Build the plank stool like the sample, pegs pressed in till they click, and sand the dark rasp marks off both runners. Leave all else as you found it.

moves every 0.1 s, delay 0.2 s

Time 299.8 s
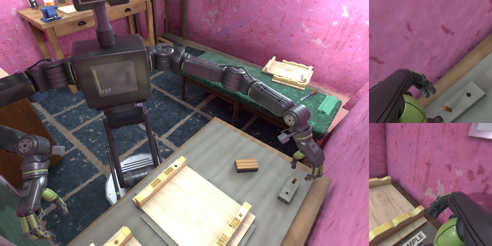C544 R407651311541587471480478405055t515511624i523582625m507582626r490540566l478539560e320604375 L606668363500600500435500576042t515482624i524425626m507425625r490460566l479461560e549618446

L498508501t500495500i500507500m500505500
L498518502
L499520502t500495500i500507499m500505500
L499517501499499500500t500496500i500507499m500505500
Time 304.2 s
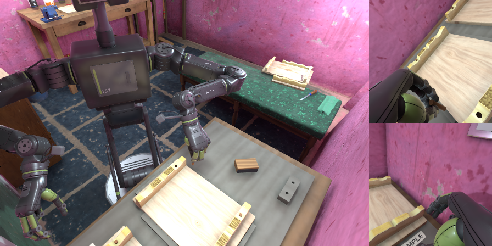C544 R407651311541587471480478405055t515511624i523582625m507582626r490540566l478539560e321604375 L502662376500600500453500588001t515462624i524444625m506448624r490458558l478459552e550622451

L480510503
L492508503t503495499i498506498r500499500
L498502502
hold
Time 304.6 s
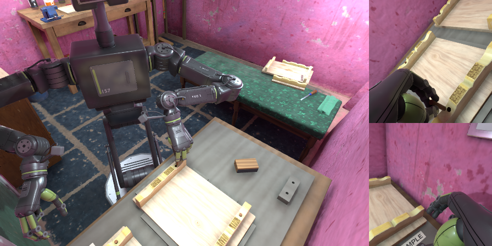C544 R407651311541586471480478405055t515511624i523582625m507582626r490540566l478539560e321604375 L489665378500600500455500589001t515462624i524444625m506448624r490458557l478459552e545625439

hold
hold
hold
L501499501
L502500501
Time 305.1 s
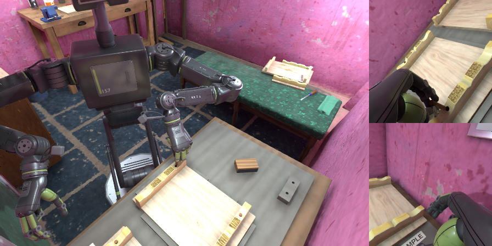C544 R407651311541586471480478405055t515511624i523582625m507582626r490540566l478539560e320604375 L489665378500600500455500589002t515463624i523444625m506448624r490458558l478459552e544626439

hold
hold
hold
L497499502499500500500
L494500502498500500500
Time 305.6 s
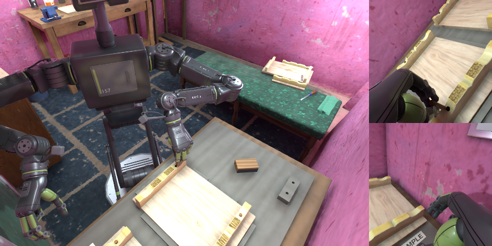C544 R407651311541586471480478405055t515511624i523582625m507582626r490540566l478539560e320604375 L490665378500600500455500589002t515463624i523444625m506448624r490458558l478459552e545626439

L495502502
L499504501
L501506501
L501507501
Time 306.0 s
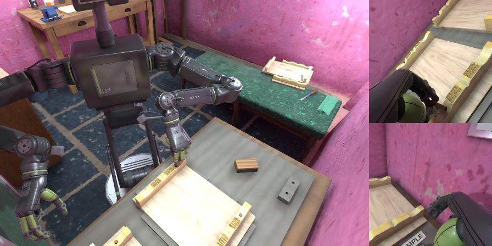C544 R407651311541586471480478405055t515511624i523582625m507582626r490540566l478539560e320604375 L488666378500600498455502589002t515463624i523444625m506448624r490458558l478459552e544627439

L500504501
hold
hold
hold
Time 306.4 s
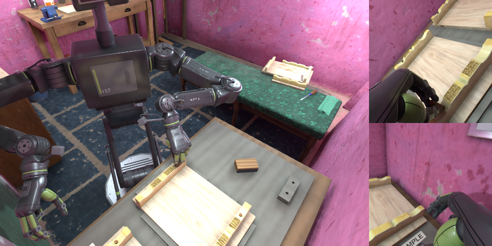C544 R407651311541586471480478405055t515511624i523582625m507582626r490540566l478539560e320604375 L488668378500600498455501589002t515463624i523444625m506448624r490458558l478459552e544628439

L500505501
L500510501t501495498i499506498
L501513501
L501511501
L500507501
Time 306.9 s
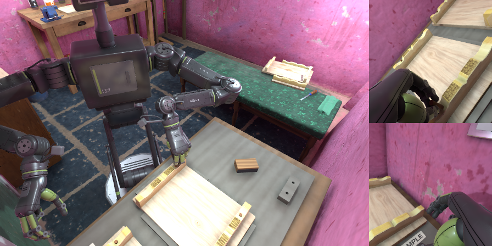C544 R407651311541586471480478405055t515511624i523582625m507582626r490540566l478539560e320604375 L488671378500600498455501589002t515463624i523444625m506448624r490458558l478459552e544630440

hold
hold
hold
L500498501t501498499i500503499
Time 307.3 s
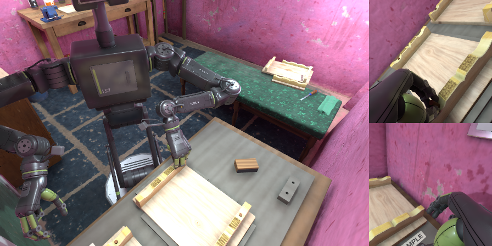C544 R407651311541586471480478405055t515511624i523582625m507582626r490540566l478539560e320604375 L488674378500600498455501589002t515463624i523445625m506448624r490458558l478459552e544631440

L500497501t501500500i500501500
Lt500502500i500498500m500498500
L500496501t500504500i500496500m500495500
L501490501t500508500i500490500m500489501r500500502l500500502
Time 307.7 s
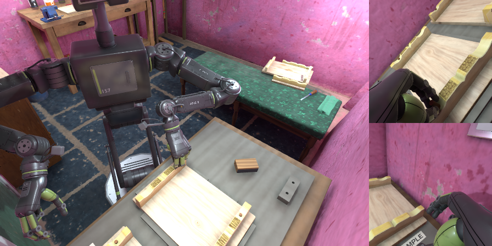C544 R407651311541586471480478405055t515511624i523582625m507582626r490540566l478539560e320604375 L488674378500600498455502589003t515464624i524444626m506448624r490458558l478459552e544631440

L501484499i500492500m500490501r500500503l501502503
L505487493t500504500m500493501r500502506l501502503
L507495487501500499500m501496501l500501502
L506504490r500500502l500500502
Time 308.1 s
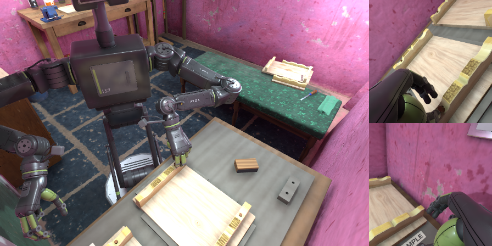C544 R407651311541586471480478405055t515511624i523582625m507582626r490540566l478539560e320604375 L489669377500600498455502589020t514471624i524435625m506438624r490458560l479460554e544629440

L502509497r500500502l500500502
L500511501r500500502
L500510502l500500502
L500510502r500501501e501501502
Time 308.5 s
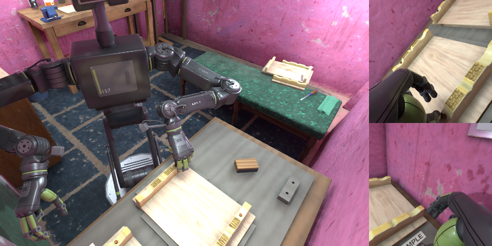C544 R407651311541586471480478405055t515511624i523582625m507582626r490540566l478539560e320604375 L490672373501600499455501589022t515472624i524435625m507435625r490459565l478461557e543630439

L500512502t501500501
L501515501t501501501l501500501
L501515501t501502502
L502516502t502502502
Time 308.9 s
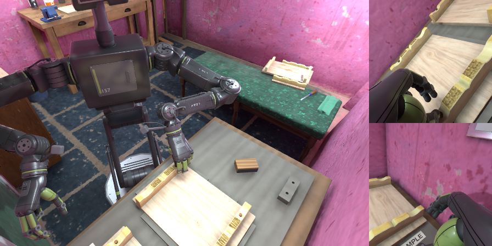C544 R407651311541586471480478405055t515511624i523582625m507582626r490540566l478539560e321604374 L490674373500600498455502589021t514470623i524435625m507435625r490460566l478461559e543630439

hold
Lt503503502
Lt503504502
L502515502t504510501i500494500m500494500
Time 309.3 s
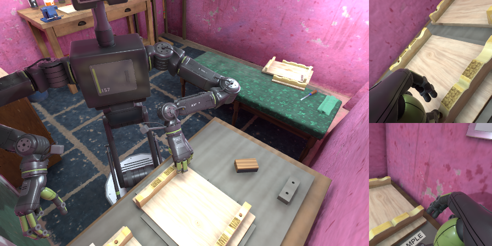C544 R407651311541586471480478405055t515511624i523582625m507582626r490540566l478539560e321604374 L490674373500600498455501589020t513470624i524435625m507435625r490460566l479461559e543630439

L502505502t505525500i500482500m500482500
L504494503500501500500t505541498i500472500m500472500
L514487504499502502500t503544495i500475500m500475500
L528483505497504504500t498516498
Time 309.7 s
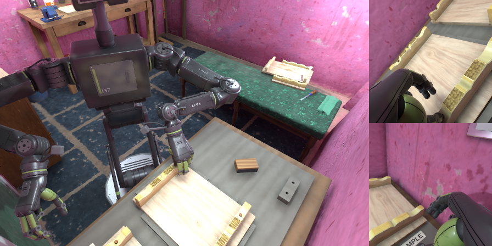C544 R407651311541587471480478405055t515511624i523582625m507582626r490540566l478539560e321604374 L491674373499600500455500589062t518493625i524416626m507417626r490460566l479461559e544630440

L540487507497506506500t497497501
L548492508497507508500t497490503
L552495507497507509500
L552496506497507509500
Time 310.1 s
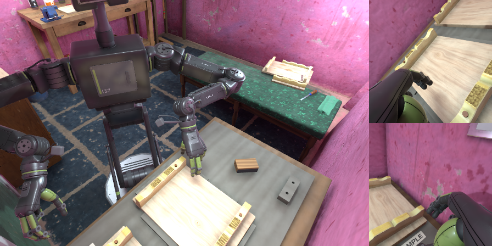C544 R407651311541586471480478405055t515511624i523582625m507582626r490540566l478539560e320604375 L506669375491600497462499593090t516507624i524402626m507402625r490460566l479461559e551623459

L552495506497508509500t500499500
L551495506497508509500
L551495506497507509500
L550495506497507509500
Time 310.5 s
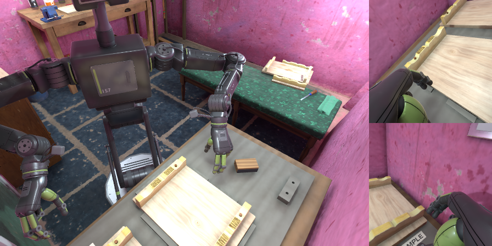C544 R407651311541586471480478405055t515511624i523582625m507582626r490540566l478539560e321604375 L526668377479598496472498596087t515504625i524402626m507402625r490460566l479461559e553617474

L550495506496508509500
L548495506496508509500
L544495506497507508500
L536496505498506506500e501502488
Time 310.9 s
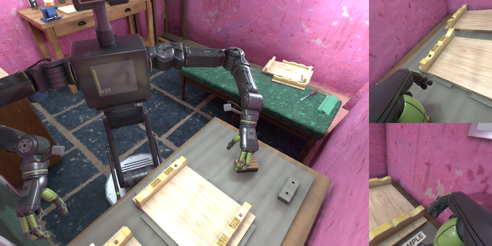C544 R407651311541586471480478405055t515511624i523582625m507582626r490540566l478539560e321604375 L550666379464593495483499599087t515504624i524402626m507402625r490460566l479461559e553615480

L527496504498505504500
L520496503498504503500
L510499502499502502500
hold
